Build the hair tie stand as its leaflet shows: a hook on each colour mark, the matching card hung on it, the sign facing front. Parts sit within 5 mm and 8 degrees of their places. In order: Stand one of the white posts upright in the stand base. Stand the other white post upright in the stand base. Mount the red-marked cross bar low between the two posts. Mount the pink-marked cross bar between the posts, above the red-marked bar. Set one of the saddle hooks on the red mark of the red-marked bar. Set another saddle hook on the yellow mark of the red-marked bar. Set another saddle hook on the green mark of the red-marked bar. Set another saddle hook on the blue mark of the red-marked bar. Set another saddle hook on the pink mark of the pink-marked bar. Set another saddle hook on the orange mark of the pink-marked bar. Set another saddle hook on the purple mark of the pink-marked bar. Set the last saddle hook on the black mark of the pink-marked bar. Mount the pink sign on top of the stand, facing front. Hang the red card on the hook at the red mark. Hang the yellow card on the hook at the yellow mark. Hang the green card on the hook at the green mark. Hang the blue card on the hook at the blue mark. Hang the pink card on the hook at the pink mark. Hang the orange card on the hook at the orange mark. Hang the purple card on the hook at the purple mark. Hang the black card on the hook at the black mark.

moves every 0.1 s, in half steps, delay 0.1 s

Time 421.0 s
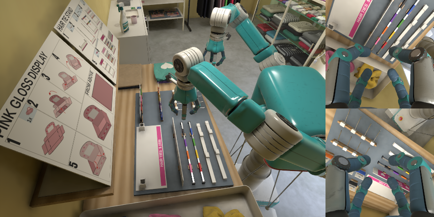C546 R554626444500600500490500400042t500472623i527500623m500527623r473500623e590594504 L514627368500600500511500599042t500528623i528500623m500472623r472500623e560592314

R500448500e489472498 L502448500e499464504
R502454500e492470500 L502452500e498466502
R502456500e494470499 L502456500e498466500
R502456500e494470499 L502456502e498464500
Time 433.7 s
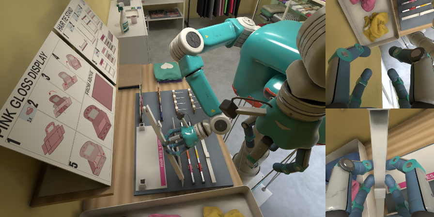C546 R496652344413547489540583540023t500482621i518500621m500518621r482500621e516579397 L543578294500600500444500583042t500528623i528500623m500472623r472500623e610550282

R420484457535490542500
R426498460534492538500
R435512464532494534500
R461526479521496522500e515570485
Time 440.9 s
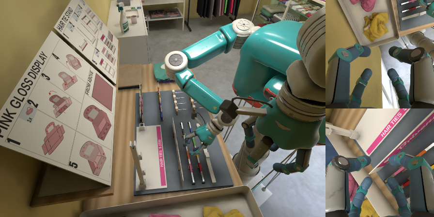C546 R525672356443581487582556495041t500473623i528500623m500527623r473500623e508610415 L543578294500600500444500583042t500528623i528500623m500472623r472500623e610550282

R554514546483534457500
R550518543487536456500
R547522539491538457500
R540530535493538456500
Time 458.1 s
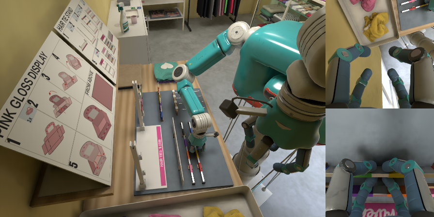C546 R535708376499600499437499423021t500482622i516500621m500516621r484500621e520646447 L543578294500600500444500583042t500528623i528500623m500472623r472500623e610550282

Rt500509501m500492501r508500501
Rt500506498i490500497m500492497r509500497
Rt500502500i496500500m500498500r502500500
Ri496500500r499500500
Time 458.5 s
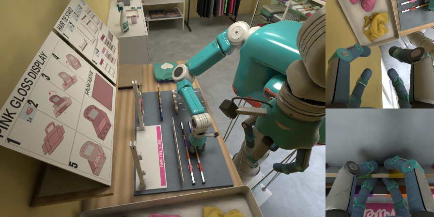C546 R534708376499600499437499423014t500486622i516500622m500513622r487500622e520646447 L543578294500600500444500583042t500528623i528500623m500472623r472500623e610550282

Rt500499501i497500501m500502501r498500501
Ri496500500
Rt500499500i495500500
Rt500508496i489500494m500489495r511500495
Rt500517490i478500484m500476485r524500485
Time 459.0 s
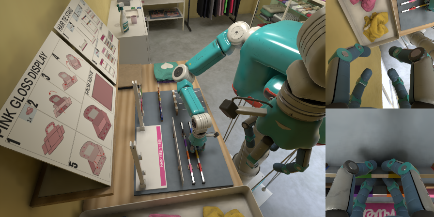C546 R535708376499600499437499423017t500485623i513500624m500515623r485500623e520646447 L543578294500600500444500583042t500528623i528500623m500472623r472500623e610550282

Rt500524484i468500473m500467474r533500474
Rt500522484i468500472m500468473r532500473
Rt500521485
hold
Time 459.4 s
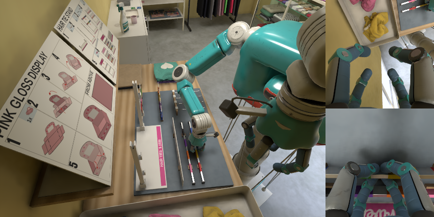C546 R535708376499600499437499423008t500490621i511500622m500512621r488500622e520646447 L543578294500600500444500583042t500528623i528500623m500472623r472500623e610550282

hold
R502478500r532500473
R500456500
R500436500
R494424501
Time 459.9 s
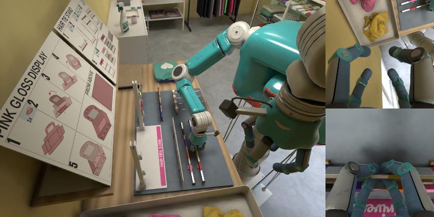C546 R534704376499600499437499423008t500490621i511500622m500512621r488500622e519645447 L543578294500600500444500583042t500528623i528500623m500472623r472500623e610550282

R467424499
R438432496500500498500
R422440496
R417444495
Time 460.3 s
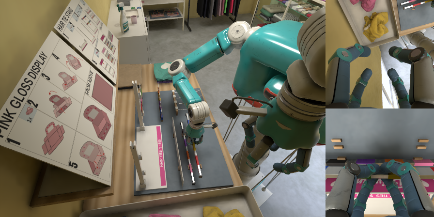C546 R527689375499600499437499423008t500490621i511500622m500512621r489500622e514637447 L543578294500600500444500583042t500528623i528500623m500472623r472500623e610550282

R417446493
R417448495
R417450495
R413452493
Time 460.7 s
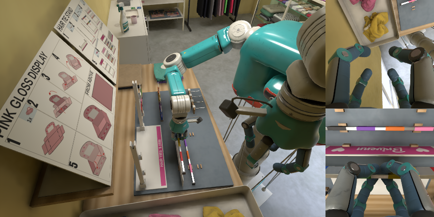C546 R509678374500600499437499422008t500490621i511500622m500512621r489500621e508628447 L543578294500600500444500583042t500528623i528500623m500472623r472500623e610550282

R412454491500502498500
R415460493
R419470494
R425480495
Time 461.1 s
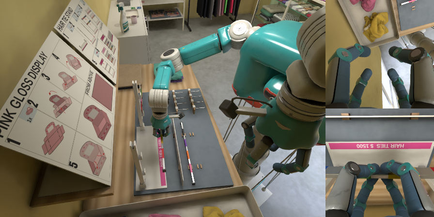C546 R489669372501600499436500423008t500490621i511500622m500512621r489500621e505621443 L543578294500600500444500583042t500528623i528500623m500472623r472500623e610550282

R442490496
R460496496t500520486i468501473m501468473r532501473
R480498500i468501473m501468473r532501473
Ri468501473m501468473r532501473
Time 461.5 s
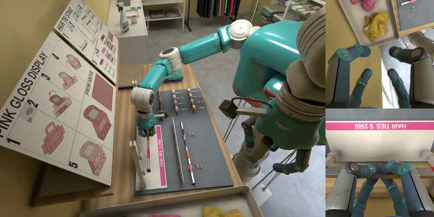C546 R476667371501600499436500423008t500490621i511500622m500512621r489500621e504617438 L543578294500600500444500583042t500528623i528500623m500472623r472500623e610550282

R502496502i468501473m501468473r532501473
Ri468501473m501468473r532501473
R500496500i468502473m501467472r532502473
R489500496498498502500i468502473m501467472r532502473
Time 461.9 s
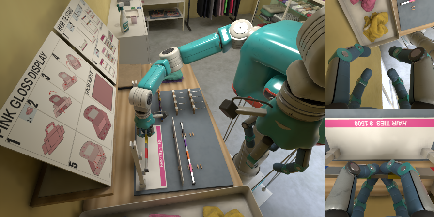C546 R475667371500600499436499423008t500490621i511500622m500512621r489500622e504617438 L543578294500600500444500583042t500528623i528500623m500472623r472500623e610550282

R478504494499496504500i468502473m501467472r532502473
R479512496i468502473m501467472r532502473
R485516497498498502500i468502473m501467472r532502473
R494518499i468502473m501467472r532502473
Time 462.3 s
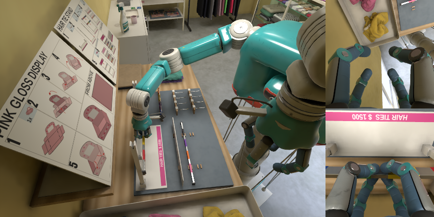C546 R471669370499600499438498422008t500490621i511500622m500512621r489500622e504616435 L543578294500600500444500583042t500528623i528500623m500472623r472500623e610550282

R500520500i468502473m501467472r532502473
R504520501i468502473m501467472r532502473
R504518501i468502473m501467472r532502473
R502508502i468502473m501467472r532502473
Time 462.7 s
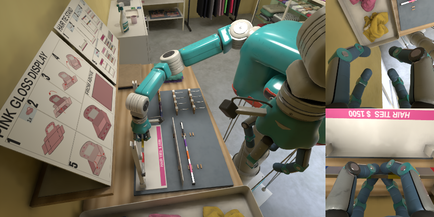C546 R470674369498600498438497421008t500490621i511500622m500512621r489500621e505619434 L543578294500600500444500583042t500528623i528500623m500472623r472500623e610550282

Ri468502473m501467472r532502473
R500498502i468502473m501467472r532502473
Ri468502473m502467472r532502473
Ri468502473m502467472r532502473
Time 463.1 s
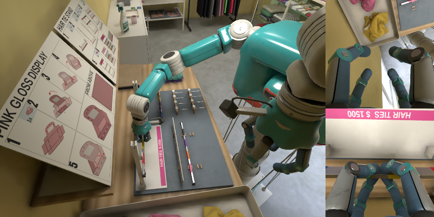C546 R470676369498600498438497422008t500490621i511500622m500512621r489500621e505619434 L543578294500600500444500583042t500528623i528500623m500472623r472500623e610550282

Rt501519487i468502473m502467472r532502473
Rt500515490i475502481m501473480r526502481
Rt500505497i490501495m501490495r510501495
Rt500499500i501500500m500501500r499500500
Rt500498500i502500500m500502500r498500500
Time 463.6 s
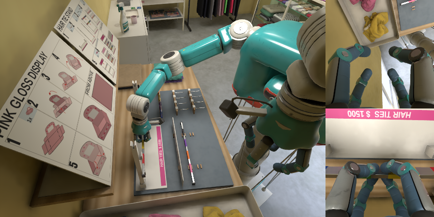C546 R470676369498600498438497422010t500489621i511500622m500512622r488500622e505619434 L543578294500600500444500583042t500528623i528500623m500472623r472500623e610550282

Rt500497500i503500500m500503500r497500500
hold
hold
Ri501500500
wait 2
R502478502t500497500i504500500m500503500r497500500e492482502
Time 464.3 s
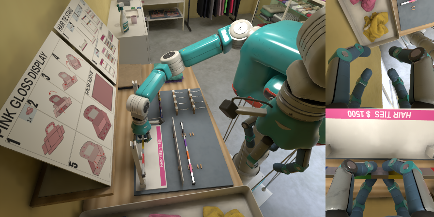C546 R470676369498600498438497422017t500486621i515500622m500516622r485500622e505619434 L543578294500600500444500583042t500528623i528500623m500472623r472500623e610550282

R509460502t500495502i505500501m500504501r496500501e492480510
R533456503500500500500i505500501m500504501r496500501e494490520
R563468508t500497501r497500501
R584486511502502498500
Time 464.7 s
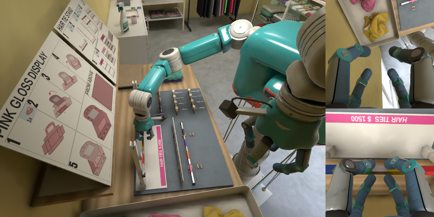C546 R475669370498600498438497422025t500481623i519500623m500519623r481500623e504617437 L543578294500600500444500583042t500528623i528500623m500472623r472500623e610550282

R596506511t500499500
R600520510t500499500i501500500r499500500
R598524509
R598528509
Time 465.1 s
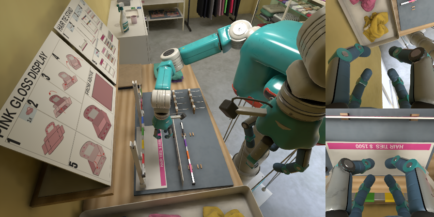C546 R496671372499600499437498422027t500480623i520500623m500520623r480500623e505621444 L543578294500600500444500583042t500528623i528500623m500472623r472500623e610550282

R598532510
R592540510500502500500
R584548509
R565560507
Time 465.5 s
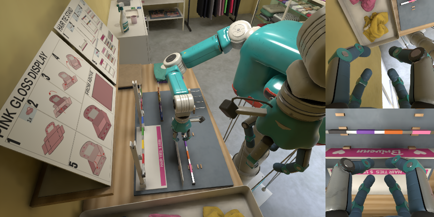C546 R516680374499600499437498423027t500480623i521500623m500520623r480500623e509629446 L543578294500600500444500583042t500528623i528500623m500472623r472500623e610550282

R542568506500500498500
R519558504
R506540501
R502520502
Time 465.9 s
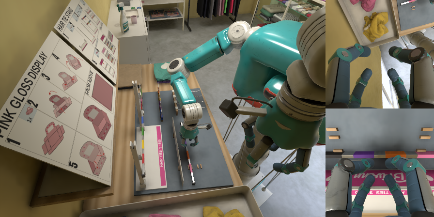C546 R524693375500600499437499423027t500480623i521500623m500520623r480500623e514637447 L543578294500600500444500583042t500528623i528500623m500472623r472500623e610550282

hold
hold
hold
R500514500
R500532500
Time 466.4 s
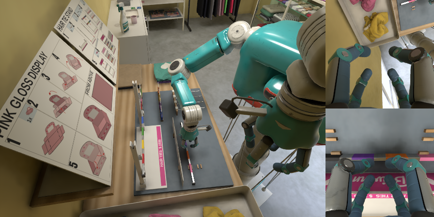C546 R524695375500600498437499423027t500480623i521500623m500520623r480500623e515639448 L543578294500600500444500583042t500528623i528500623m500472623r472500623e610550282

R500544500
R498548500
R500540500e507508494
R500526500e503504495
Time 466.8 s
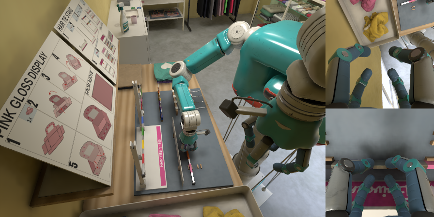C546 R523704375500600499436499423027t500480623i521500623m500520623r480500623e517642447 L543578294500600500444500583042t500528623i528500623m500472623r472500623e610550282

R500512500
R502504502502500500500
hold
hold
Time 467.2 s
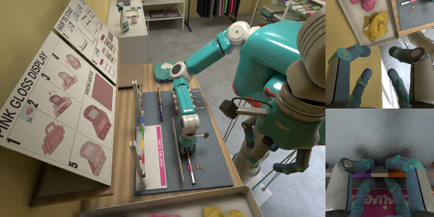C546 R523708375500600499436499423027t500480623i521500623m500520623r480500623e517643446 L543578294500600500444500583042t500528623i528500623m500472623r472500623e610550282

Rt500503500i496500500m500497500r504500500
Rt500511500i489500500m500490500r511500500
Rt500506498i490500496m500491496r510500496
Rt500501500i498500500m500498500r502500500
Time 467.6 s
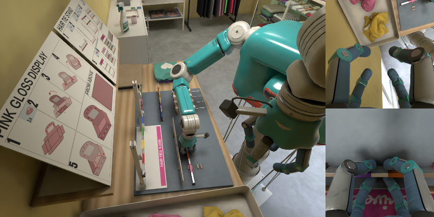C546 R523708375500600499436500423016t500486623i515500623m500515623r485500623e517642446 L543578294500600500444500583042t500528623i528500623m500472623r472500623e610550282

Rt500502499i496500499m500497499r504500499
Rt500514494i482500491m500483492r517500491
Rt500523486i469500478m500470479r530500478
Rt500524482i466500471m500467472r534500471
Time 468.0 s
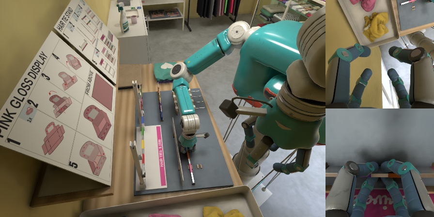C546 R523708375500600499436500423010t500488622i511500622m500512622r489500622e517642446 L543578294500600500444500583042t500528623i528500623m500472623r472500623e610550282

Rt500522483i467500472m500468473r533500472
Rt500522484
hold
hold
R502478502
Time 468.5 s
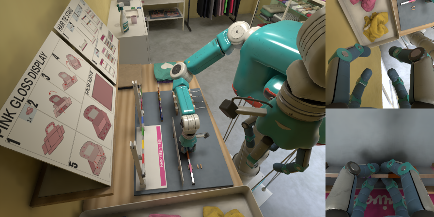C546 R523708375500600499437500423008t500490621i511500622m500511622r489500622e517642446 L543578294500600500444500583042t500528623i528500623m500472623r472500623e610550282

R500456500
R498434498
R492418500
R479410498
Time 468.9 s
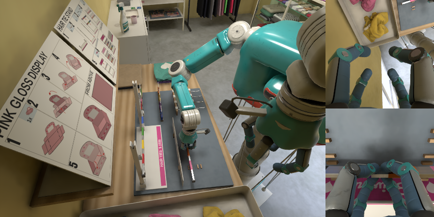C546 R523698375500600499437500423008t500490621i511500622m500511622r489500622e515640447 L543578294500600500444500583042t500528623i528500623m500472623r472500623e610550282

R467408497
R458408496
R454408497
R452408496
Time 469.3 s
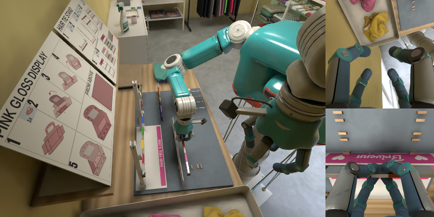C546 R515679374500600499437500423008t500490621i511500622m500511622r489500622e510631446 L543578294500600500444500583042t500528623i528500623m500472623r472500623e610550282

R450410496
R448410496e474436495
R448412496e473422495
R446412495498500500500e478428494
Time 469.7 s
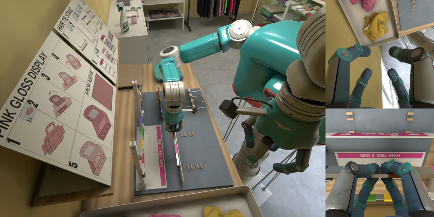C546 R503660373500600500437500423008t500490621i511500622m500511622r489500622e504619445 L543578294500600500444500583042t500528623i528500623m500472623r472500623e610550282

R444414495e482426493
R440418496t500521485i467501471m500468472r532501472e487432486
R438424494i467501471r532501472e492446483
R434442495i467501471r532501472
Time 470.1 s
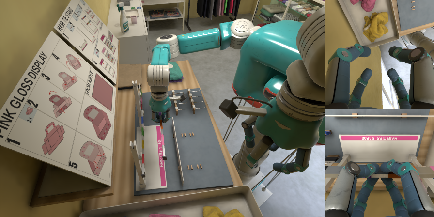C546 R490642372500600499437499423008t500490621i511500622m500511622r489500622e500603443 L543578294500600500444500583042t500528623i528500623m500472623r472500623e610550282

R432462496i467501471r532501472
R442480496i467501471r532501472
R458492496i467501471r532501472
R482498500i467502471r532502472
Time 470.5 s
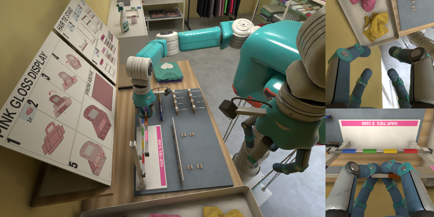C546 R476636370500600499437499423008t500490621i511500622m500511622r489500622e500597438 L543578294500600500444500583042t500528623i528500623m500472623r472500623e610550282

R496498501i467502471r532502472
Ri467502471r532502472
R502496502i467502471r532502472
R500496502i467502471r532502472
R488498500i467502471r532502472
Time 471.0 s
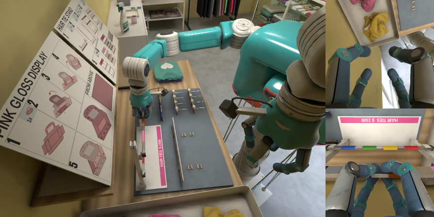C546 R475636370500600499437499423008t500490621i511500622m500511622r489500622e500597437 L543578294500600500444500583042t500528623i528500623m500472623r472500623e610550282

R477504499498498502500t500520486i467502471r532502472
R479510498i467502471r532502472
R488516500i467502471r532502472
R496518501i467502471r532502472
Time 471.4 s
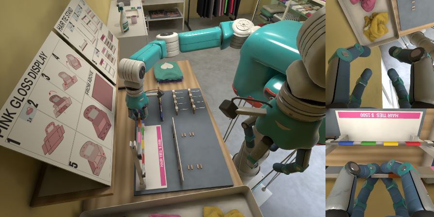C546 R470638370499600498437498422008t500490621i511500622m500511622r489500622e500597436 L543578294500600500444500583042t500528623i528500623m500472623r472500623e610550282

R500520502i467502471r532502472
R502520502i467502471r532502472
R504518501i467502471r532502472
R502508502i467502471r532502472
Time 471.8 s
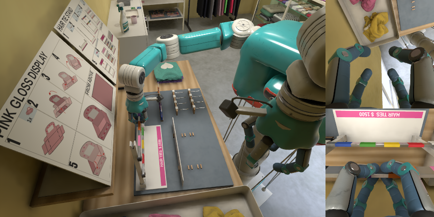C546 R470643370499600498437498422008t500490621i511500622m500511622r489500622e500599436 L543578294500600500444500583042t500528623i528500623m500472623r472500623e610550282

Ri467502471m500467472r532502472
Ri467502471r532502472
Ri467503471r532503472
R502498502t500516490i473502480m500474480r526502481
Rt500506497i490501495m500490495r510501495
Rt500499500i501500500m500501500r499500500
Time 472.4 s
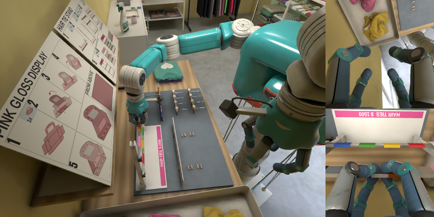C546 R470644370499600498437498422008t500490621i511500622m500511622r489500622e500600436 L543578294500600500444500583042t500528623i528500623m500472623r472500623e610550282

Rt500498500i502500500m500502500r498500500
Rt500497500i503500500m500503500r497500500
hold
Ri502500500m500502500r498500500
hold
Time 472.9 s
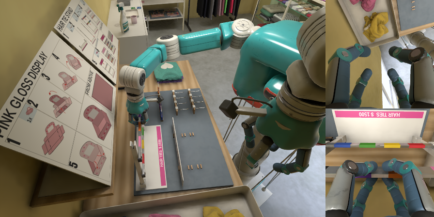C546 R470644370499600498437498422016t500485622i515500622m500515622r485500622e500600436 L543578294500600500444500583042t500528623i528500623m500472623r472500623e610550282

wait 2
R502478502
R509458506498496502500
R537458521500488508500i501500500r499500500
R567472537501480516500t500498500i502500500m500501500r498500500
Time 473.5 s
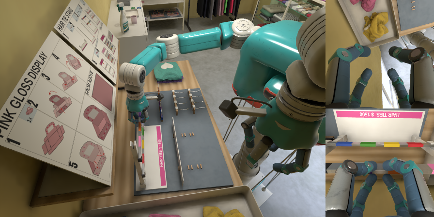C546 R471640370498600498438497421017t500485622i515500622m500516622r485500622e500599437 L543578294500600500444500583042t500528623i528500623m500472623r472500623e610550282

R583494548500474520500t500497501m500502501r498500501
R588516549501470522500i502500501r498500501e503502575
R587536547505468525500t500498501i502500501m500502501e506510560
R583548544508466527500r499500500e508520547
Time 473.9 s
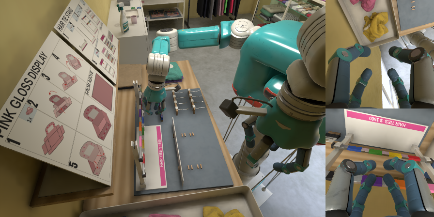C546 R487639379484599497455490411021t500483623i517500622m500517623r483500623e500599452 L543578294500600500444500583042t500528623i528500623m500472623r472500623e610550282

R576560542508466527500e508526539
R570570541510466527500m500501500
R563576540512466528500
R559580539514468528500
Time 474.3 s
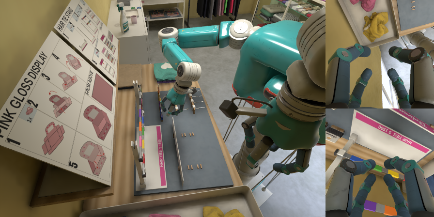C546 R503652389464593496481488402023t500482623i518500623m500518623r482500623e502604460 L543578294500600500444500583042t500528623i528500623m500472623r472500623e610550282

R555582540516468527500
R554582542516468529500
R554580546518468529500
R553576550521470530500
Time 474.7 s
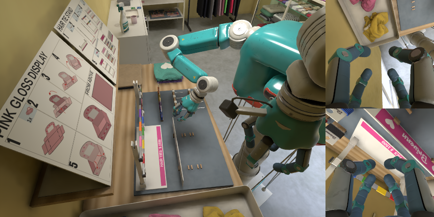C546 R514670397447584494507498400023t500482623i518500623m500519623r482500623e505616461 L543578294500600500444500583042t500528623i528500623m500472623r472500623e610550282

R554570554523472532500
R554562556523472530500
R545544548517478523500e558582543
R532526538513486516500e584590589
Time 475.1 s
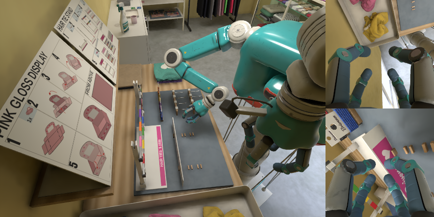C546 R526686409430571493527518405023t500482623i518500623m500519623r482500623e510630459 L543578294500600500444500583042t500528623i528500623m500472623r472500623e610550282

R526516539513490514500e583568585
R524514536511490514500e561540557
R526516538511490516500e552530544
R542518555519486521500e569532559
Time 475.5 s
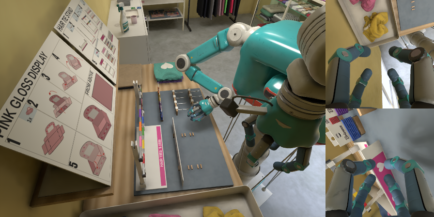C546 R532691417423564493533530410023t500482623i519500623m500519623r482500623e526645475 L543578294500600500444500583042t500528623i528500623m500472623r472500623e610550282

R556514576524482526500e585526574
R565504587524482528500e588512580
R563498587524484526500e586498578
R557502578521486522500e585490574
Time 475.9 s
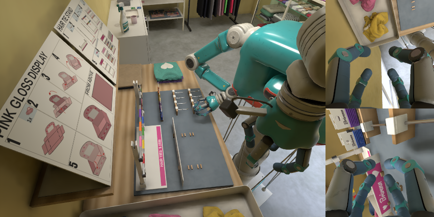C546 R542694432414551493536549421023t500482623i519500623m500519623r482500623e543650489 L543578294500600500444500583042t500528623i528500623m500472623r472500623e610550282

R548512566518488519500e580486561
R529524541511494512500e563492538
R512528518505498505500e540500516
R503518504e519504504
